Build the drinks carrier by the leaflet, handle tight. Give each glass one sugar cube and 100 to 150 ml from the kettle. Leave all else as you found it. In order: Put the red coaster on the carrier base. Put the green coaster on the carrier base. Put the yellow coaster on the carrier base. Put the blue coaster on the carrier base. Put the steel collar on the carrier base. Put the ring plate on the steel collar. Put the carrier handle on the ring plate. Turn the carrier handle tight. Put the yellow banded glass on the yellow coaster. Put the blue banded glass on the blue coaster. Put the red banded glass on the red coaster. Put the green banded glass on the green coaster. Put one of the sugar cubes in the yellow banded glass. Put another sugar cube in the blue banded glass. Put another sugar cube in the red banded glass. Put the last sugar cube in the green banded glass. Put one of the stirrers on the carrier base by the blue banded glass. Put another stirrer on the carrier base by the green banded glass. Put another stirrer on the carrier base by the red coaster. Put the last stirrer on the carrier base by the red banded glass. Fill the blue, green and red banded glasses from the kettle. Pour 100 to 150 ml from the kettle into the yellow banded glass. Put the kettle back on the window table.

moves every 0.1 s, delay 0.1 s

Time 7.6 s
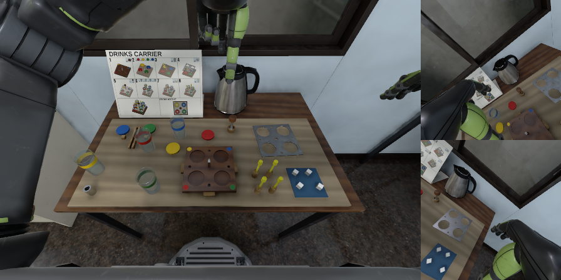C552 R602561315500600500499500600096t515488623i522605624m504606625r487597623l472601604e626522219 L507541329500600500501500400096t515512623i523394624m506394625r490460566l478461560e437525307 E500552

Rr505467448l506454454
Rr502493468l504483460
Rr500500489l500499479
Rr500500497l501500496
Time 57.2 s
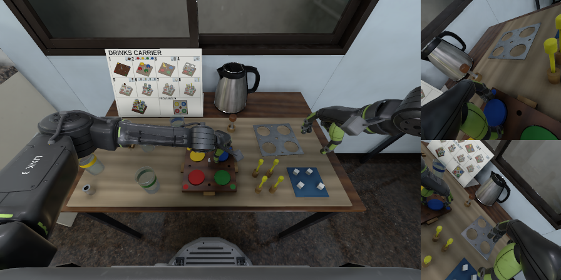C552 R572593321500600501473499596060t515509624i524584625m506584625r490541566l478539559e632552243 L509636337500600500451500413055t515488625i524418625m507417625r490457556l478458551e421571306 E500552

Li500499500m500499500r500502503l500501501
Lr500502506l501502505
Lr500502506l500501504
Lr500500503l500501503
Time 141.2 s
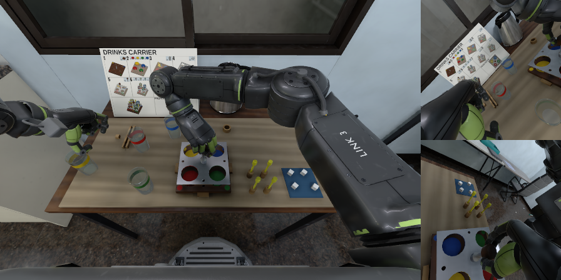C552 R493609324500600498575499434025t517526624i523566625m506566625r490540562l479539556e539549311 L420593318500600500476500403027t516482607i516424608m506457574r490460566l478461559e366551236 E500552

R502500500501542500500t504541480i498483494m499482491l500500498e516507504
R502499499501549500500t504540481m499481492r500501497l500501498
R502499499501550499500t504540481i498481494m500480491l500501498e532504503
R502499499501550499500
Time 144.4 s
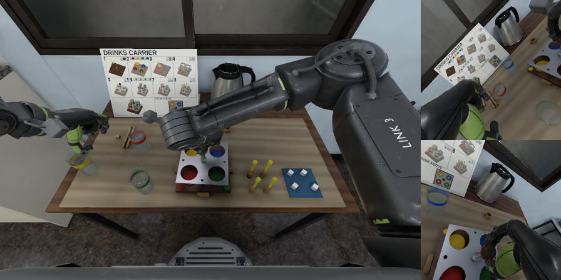C552 R493609325500600500546500589021t510529624i525565625m508564624r490543556l478542551e554539312 L421594318500600500476500403027t516482607i516424608m506457574r490460566l478461559e366551236 E500552

Rt517534485m498489494
R497499502500501500500t515533485m499494497
Ri498483494 Lt500501503i500498504m500500503
R498499502m500495498 Lt501507511i501490513m499497518
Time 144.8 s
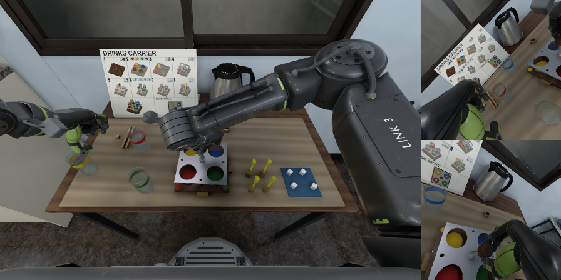C552 R493609324501600500547499588019t515528624i522566625m505559622r490543556l478542551e553539312 L420593319500600500476500403027t516482607i516424608m506457574r490460566l478461559e365551236 E500552

Lt501517516i503479516m498480539
Lt497525513i507476511m500448545
Rt515532486i498481493 Lt500522505i505486504m501446531
Lt499513500i505496501m502458511
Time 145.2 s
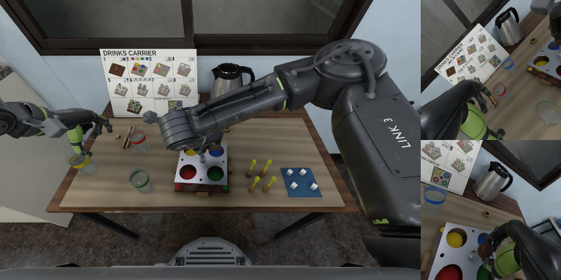C552 R493609324501600500547499588019t515529624i523567625m505559622r490543556l478542551e553539312 L420593319500600500476500403065t517499623i519401625m504437615r490460566l478461559e365551236 E500552

Lt500505499i502498499m501481500
hold
Rt513528489i498484495m500496499 Lt499499500m500498499
Rt506512497i499493498m500499499 L497501501
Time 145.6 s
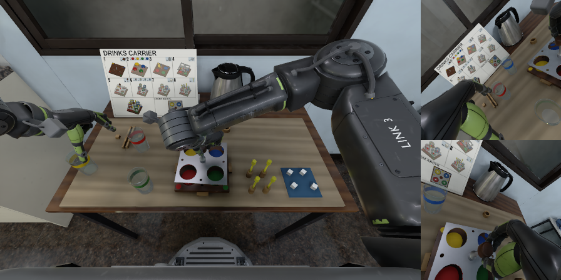C552 R493609324501600500547499588019t515529624i523567625m505559622r490543556l478542551e553539312 L420593319500600500476500403096t515512623i523398626m506395625r490460566l478461559e365551236 E500552

Rt500499500i500501500m500501500 L491503501t500497501i501500500m500504500
R498497503t500497500i500503500m500503500 L483507502t500486501i501509499m500513500
R498493502t502496499i500505500m500505500 L474510503t500486501i500509499m500513500
R499486500t503492499i500509500m500512501r500498503l501498502 L465513504i500507499m500505500
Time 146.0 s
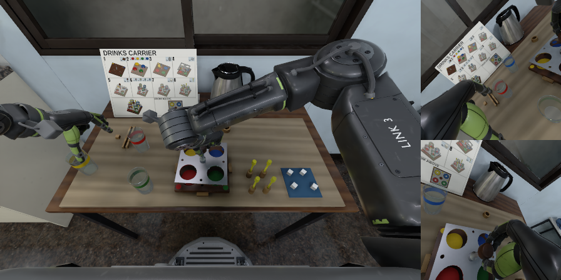C552 R493609325501600500548499588024t513525624i523568625m505560622r490543556l478542551e553539312 L416595319500600500476500403092t515507624i524402627m506399625r490460566l478461559e365551233 E500552

R502479499t502493500i500504500m501514502r500497504l500499503 L458516504i500502499m500504500
R508476498500498500500t500495500m501510502r500498506l501498506 L456518504t500497500i500503500m500504500
R514475499500496500500t499500500m501503501l500499504 L459519504t500499500i500501500m500503500
R522479500500494500500t499502500m500500501 L467518503t500501500
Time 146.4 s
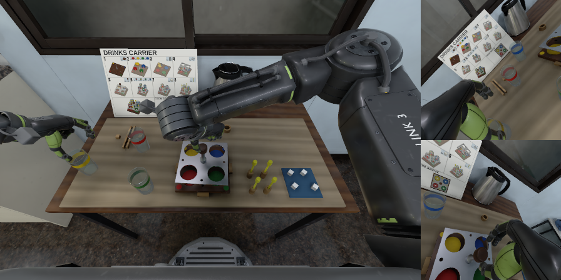C552 R494601325501600500547499588042t516517624i523574625m506575624r490540560l478541554e556534311 L398603321501600499476499403072t515496624i524410625m506409625r490460566l478461559e366551226 E500552

R530485501500492500500r500500502l500500502 L476514502t500501500
R538491501500490500500i501500500r500500502e546492490 L486511501
R544495500500488500500r500500502e553495485 L494507500e500504499
R547498499500487500500r500500502l500500501e558498479 L499503499
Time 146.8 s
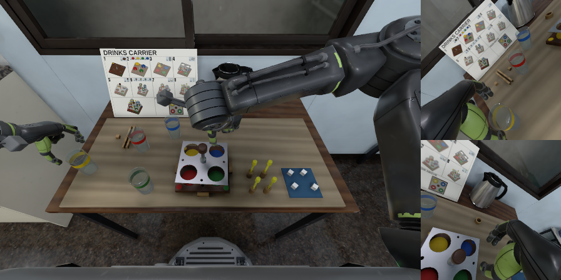C552 R506594326500600501536499593040t515519624i523574625m506575625r490540564l478540558e572530308 L387610322501600499476499403072t515497624i524410625m506409625r490460566l478461559e366551226 E500552

R548498499500487500500
R548498498500487500500
R547499498500487500500l501499501
R547499497500487500500
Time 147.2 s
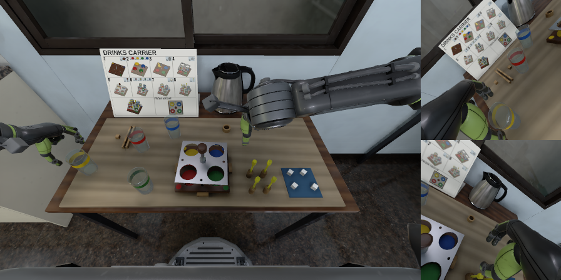C552 R527594326500600500517500599040t515519624i524574625m506575625r490540566l478540559e598531297 L386611322500600499476500403072t515497624i524410625m506409625r490460566l478461559e366552225 E500552

R548499495500487500500e549513449
R548499494500487500500e545513443
R547499493500487500500
R546499492500487500500
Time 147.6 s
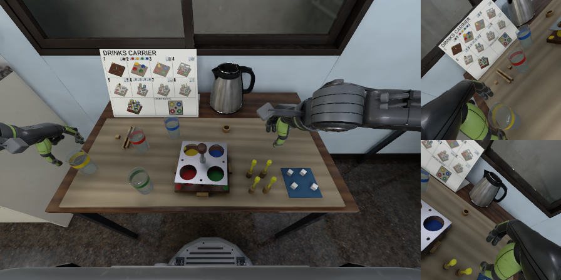C552 R547594325500600500497500600040t515519624i524574625m506575625r490540566l479539560e621537275 L385611322500600500476500403072t515497624i524410625m506409625r490460566l478461559e365552226 E500552

R544499493500488500500
R537499494500490499500
R529499495500491499500
R520499496500494500500
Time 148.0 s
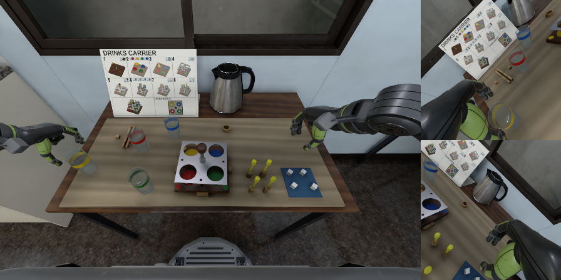C552 R565593322500600500479500598040t515519624i524574625m506575625r490540566l479539560e631546251 L385611322500600500476500403072t515497624i524410625m506409625r490460566l478461559e365552226 E500552

R512499498500497500500
R506500499
R502500500
hold
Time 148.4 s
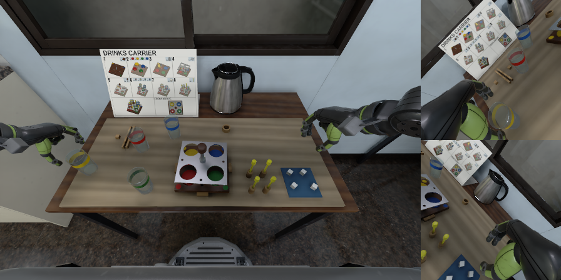C552 R571593321500600501473499596040t515519624i524574625m506575625r490540566l479539560e633549244 L385611322500600500476500403072t515497624i524410625m506409625r490460566l478461559e365552226 E500552

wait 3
L500499500
R500500500 L500499501
hold
hold
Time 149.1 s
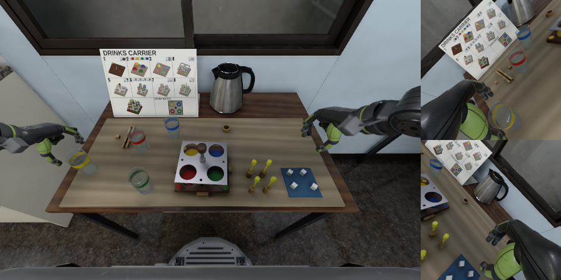C552 R571593321500600501473500596040t515519624i524574625m506575625r490540566l479539560e633549244 L385611323500600500476500403072t515497624i524410625m506409625r490460566l478461559e365552226 E500552

hold
L500503500
L500507499
L500512499
L500516500
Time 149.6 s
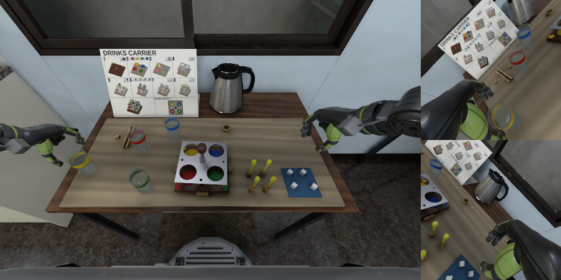C552 R571593321500600500473500596040t515519624i524574625m506575625r490540566l479539560e633549244 L385613323500600500476500403072t515497624i524410625m506409625r490460566l478461559e365552226 E500552

L501516500
L501513500
L500508500
L500504500
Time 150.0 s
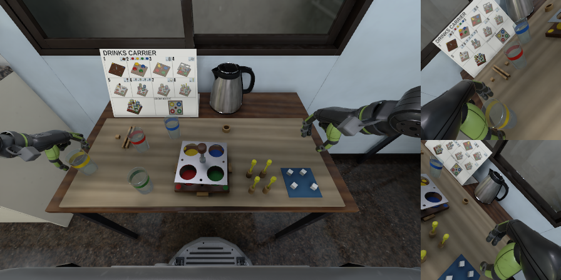C552 R571593321500600500473500596040t515519624i524574625m506575625r490540566l479539560e633549244 L385619323500600499476499403072t515497624i524410625m506409625r490460566l478461559e365552228 E500552

hold
hold
Lt500494500i500506500m500506500
Lt500488500i500512500m500512500
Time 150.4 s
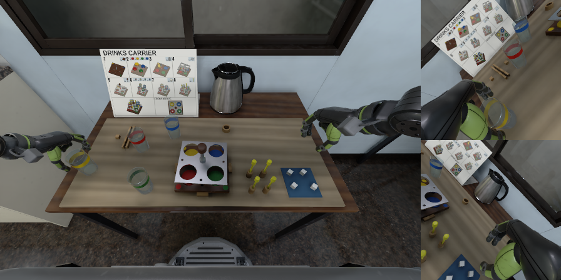C552 R571593321500600500473500596040t515519624i524574625m506575625r490540566l479539560e633549244 L385621323500600499476500403072t515496624i524410625m506410625r490460566l478461559e365552228 E500552

Lt500488500i500512500m500512500
Lt500496500i500502500m500501500
Lt500494500i499500500m500501500r500500498l501499498
Lt500488499i499503500m500504499r500500497
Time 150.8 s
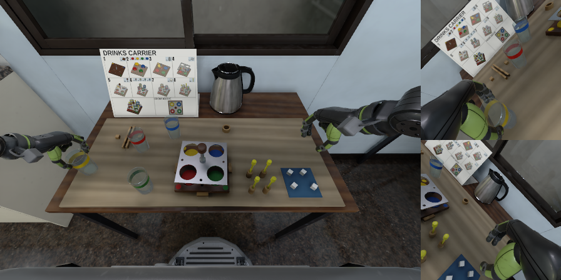C552 R571593321500600500473500596040t515519624i524574625m506575625r490540566l479539560e633549244 L385621323500600500476500403055t515488625i524419625m506417625r490460566l478461559e365552228 E500552

Li500505500m500506499l501499497
Lt501487498i500509499m500510498r500500497
Lt501487498r500500497l500500498
Ll500500498
Lt500485498r500500497l500500498
Lm500508499l500499498
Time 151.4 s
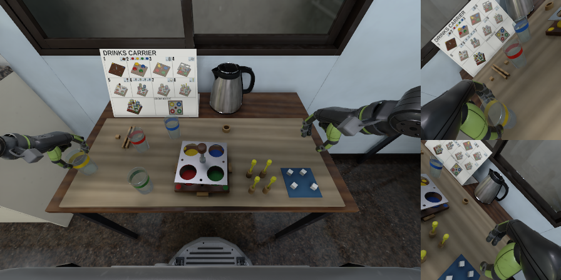C552 R571593321500600500473500596040t515519624i524574625m506575625r490540566l479539560e633549244 L385621323500600500476500403051t515486624i524421625m506419625r490460561l479460555e365552228 E500552

L501496499
L502493500r500499497l500499498
L507489501501501500500
L514486502
